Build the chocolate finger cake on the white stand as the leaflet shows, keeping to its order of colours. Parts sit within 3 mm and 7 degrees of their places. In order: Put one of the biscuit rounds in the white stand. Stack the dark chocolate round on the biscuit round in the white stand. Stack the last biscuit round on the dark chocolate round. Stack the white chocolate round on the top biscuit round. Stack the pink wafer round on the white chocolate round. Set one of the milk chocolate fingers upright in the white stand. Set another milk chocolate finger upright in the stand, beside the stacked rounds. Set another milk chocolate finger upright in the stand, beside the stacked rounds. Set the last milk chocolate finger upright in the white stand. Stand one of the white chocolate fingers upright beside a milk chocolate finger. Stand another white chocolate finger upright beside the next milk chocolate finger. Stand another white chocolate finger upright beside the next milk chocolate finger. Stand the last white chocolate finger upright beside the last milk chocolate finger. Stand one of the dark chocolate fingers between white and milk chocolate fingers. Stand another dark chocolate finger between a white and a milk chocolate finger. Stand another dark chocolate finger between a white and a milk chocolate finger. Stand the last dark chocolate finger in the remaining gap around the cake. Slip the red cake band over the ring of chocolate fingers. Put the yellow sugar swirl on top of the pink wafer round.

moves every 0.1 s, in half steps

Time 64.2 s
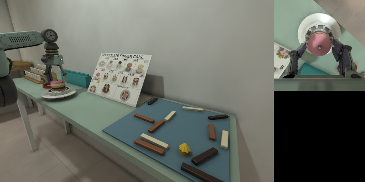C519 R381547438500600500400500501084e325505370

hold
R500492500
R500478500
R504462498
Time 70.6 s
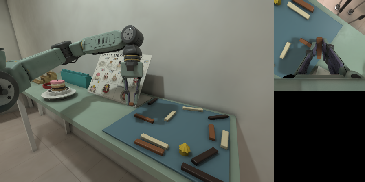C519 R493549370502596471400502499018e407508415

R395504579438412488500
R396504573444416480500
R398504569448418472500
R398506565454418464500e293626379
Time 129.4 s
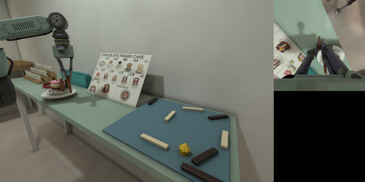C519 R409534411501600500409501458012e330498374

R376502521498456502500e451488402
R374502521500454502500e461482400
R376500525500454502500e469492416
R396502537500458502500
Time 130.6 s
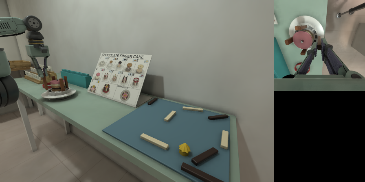C519 R371535424500600500443500418012e321497354

R504500508
R508502512
R510510516
R510520516
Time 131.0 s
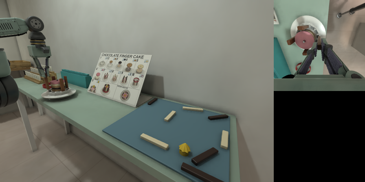C519 R373535426500600500443500418012e321497356

R508532510
R504538504
R500532500
R500520500
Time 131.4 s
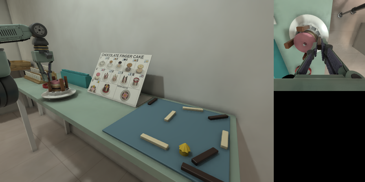C519 R374542428500600500443500418012e321500357

R500508500
hold
hold
R500500500500500500510
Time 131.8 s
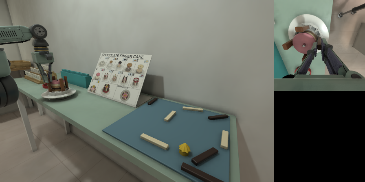C519 R374543428500600500443500418012e321501357

hold
hold
hold
hold
hold
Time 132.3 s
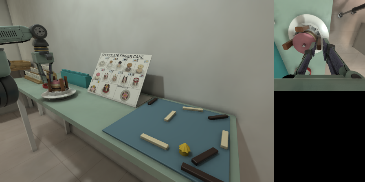C519 R374543428500600500443500418022e321501357

R500494500
R500480500
R502464500
R506450498
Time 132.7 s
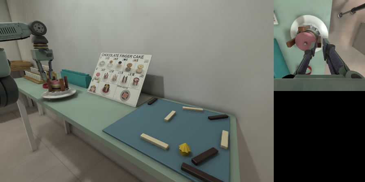C519 R374539428500600500443500418022e321499357

R522458490500504502512
R548480476500512502500e510478506
R578502464502518502500e512484514
R598512455502522502500e516486524
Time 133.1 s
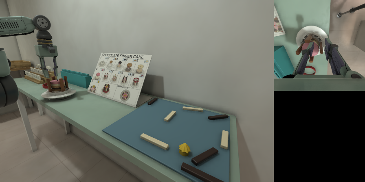C519 R386535422499600501436500423034e324494359

R610516449502526502500
R614516447502526502500
R616514445502526500500
R614516445502526500500
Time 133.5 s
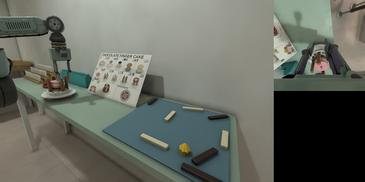C519 R406538413497600503424500435034e330491368

R616516445502526500500e553502582
R618516447502526502500e565500590
R614516449502526500500e577500588
R616518445502528500500e591508593
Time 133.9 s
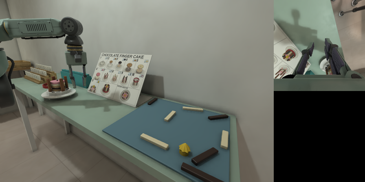C519 R433541400496600506412500453034e343490385

R614516445502526500500e601502585
R614516445502526500500e617512585
R614516447502526500500e624510575
R614516447502526500500e628502559
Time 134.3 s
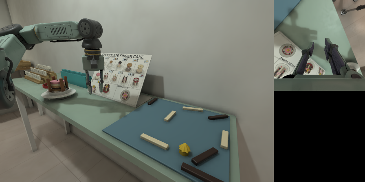C519 R456545388496600508405499470034e367491402

R616516447502526498500e640514551
R616516445504526498500e640518541
R616516447502528498500
R614514447504526498500
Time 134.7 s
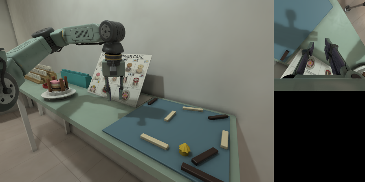C519 R480548377498599511401499489034e397492410

R616514445504526498500
R614516447504526498500
R616516447502528498500
R616516449504526498500
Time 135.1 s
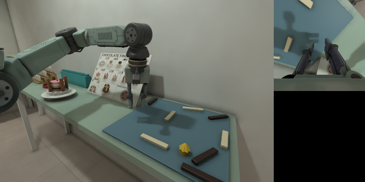C519 R503551365500599513400499508034e424492406

R614516449504526498500
R616516447504528498500
R614516449504526496500
R616516447502526496500
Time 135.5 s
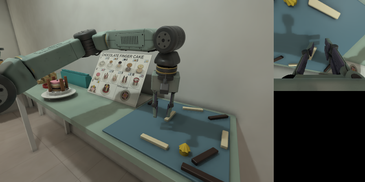C519 R527555353503599516403499526034e448495397

R616516447502528496500
R614516449504526496500
R616516449504526496500
R616516449504526496500
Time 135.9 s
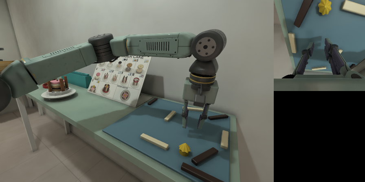C519 R551558342507598516410499544034e467500382

R610516453504526496500
R600514457504524496500
R578512470502518496500
R550508482502512496500
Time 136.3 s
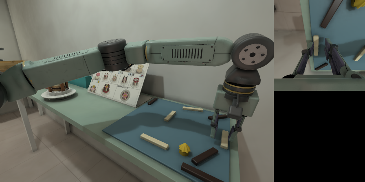C519 R569561333510598517418499557034e481505364

R524504496
R508500502500502496500
hold
hold
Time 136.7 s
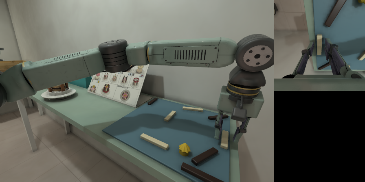C519 R570561332512598517419500558034e482506361

hold
hold
R500512504
R500522504
R500528502
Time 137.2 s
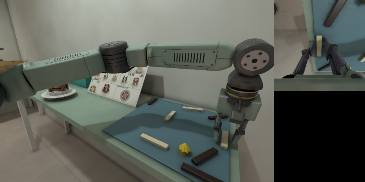C519 R571564333512598517419500558034e482507362

R500524500
R500516500
hold
hold
R500502500500500500481
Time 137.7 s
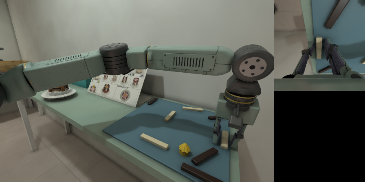C519 R570567333512598517419500558034e482509363

hold
hold
hold
hold
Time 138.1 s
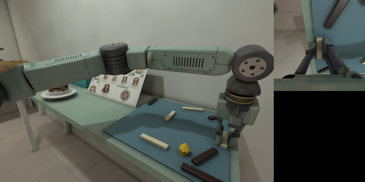C519 R570567333512598517419500558018e482509363

hold
hold
R502500500500500500496
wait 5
R490488504500496500500
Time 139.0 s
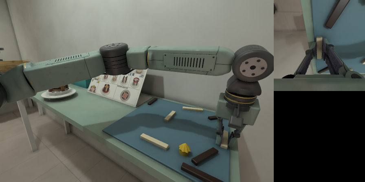C519 R571567333512598517419500558018e482509362

R478470512500490500500
R450436528500476500500
R422414544500462500500
R400424555500450500500
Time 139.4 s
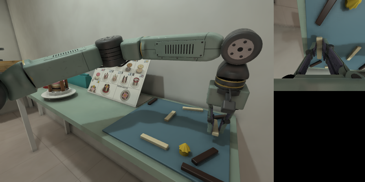C519 R561555338510598519411501545018e476501370

R388448561500444502500
R386476563498444504500
R388492565498444504500
R388500565500442502500
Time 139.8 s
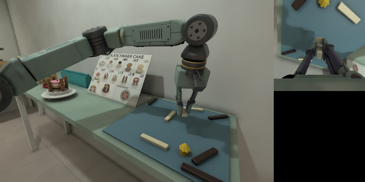C519 R538548351502598520400501507018e460493386

R384500565498442502500
R382500565492442502500
R384500567484442500500e388522577
R384502569468442490500e355554589
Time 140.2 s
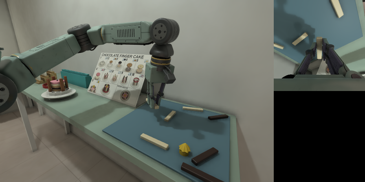C519 R515548365496599515406501467018e439491400

R384502569454446478500e315574587
R384502567448448468500
R388500563446450460500
R390504563448450454500
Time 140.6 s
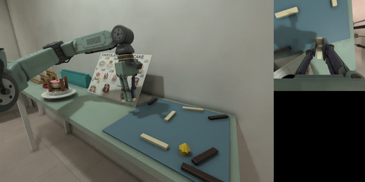C519 R491549379518597482425501434018e396509415

R390504561452450450500
R386506561458450444500
R386506557464450440500
R388506555470450438500
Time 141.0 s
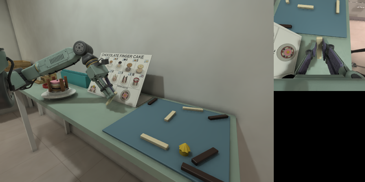C519 R468550391561573469454501411018e349544399

R388508553476450436500
R392512551482452436500
R408522543488458444500
R428530534494466456500
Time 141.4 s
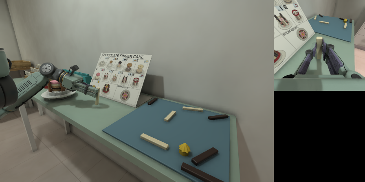C519 R447552402594533488488500401018e336583356

R456528522498480474500
R482520510500492490500
R498512502
R500506502
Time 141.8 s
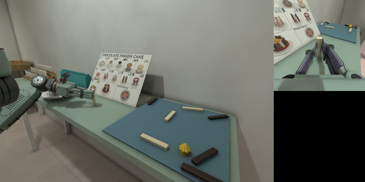C519 R441556404598520497497500400018e342594342

hold
hold
R500502500500500502516
hold
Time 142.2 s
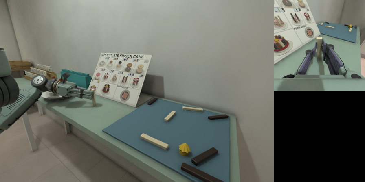C519 R441556405598521497497500400018e342594342

R500502500
hold
hold
hold
hold
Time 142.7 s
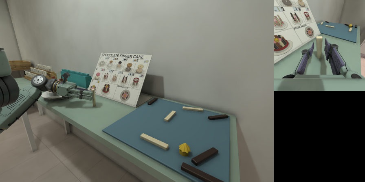C519 R441557405598521497497500400034e342594342

R500500500500500504500
R500498500500500516500
R500494500500500532500
R502490500500500548500
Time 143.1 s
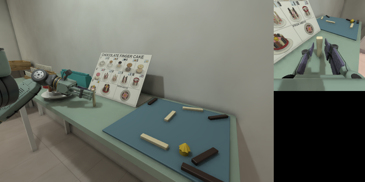C519 R441556405593536497497500400034e336587348

R504488498500498560500
R508488498498488566500
R508488498496474566500
R508488496492458568500e503300606
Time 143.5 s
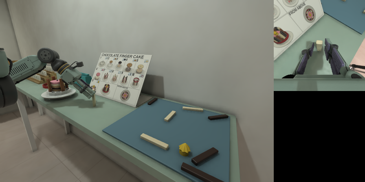C519 R442553404566575506510499400034e325551370

R508492496486444566500e549338618
R510492498480432562500e583344617
R510494502472424560500e607338603
R510492502466418554500
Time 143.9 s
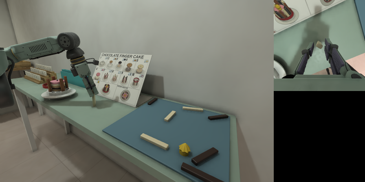C519 R444552404520597512556499417034e341516393

R508494504466416540500
R504496504472414526500
R500500502482418512500e532468510
R500500500492420504500
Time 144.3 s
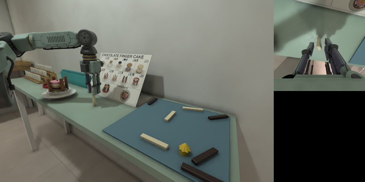C519 R445551404500600500593500464034e355499399

R500500500498432500500
R500500500500448500500
R500500500500468500500
R500500500500484500500
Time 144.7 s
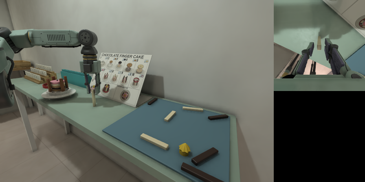C519 R445551404500600500600500495034e355495397

R500500500
hold
hold
R500500500500500500476
hold
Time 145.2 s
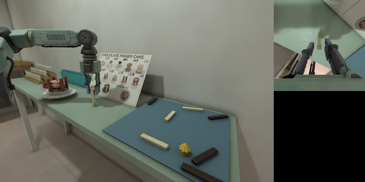C519 R445551404500600500600500497033e355494397

hold
hold
hold
R500500500500500500497
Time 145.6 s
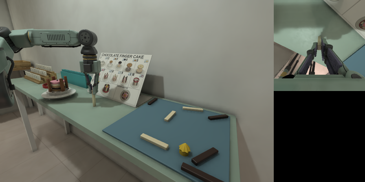C519 R445551404500600500600500497012e355494397

hold
R500500500500500500497
R498496502
R490482508e492504496
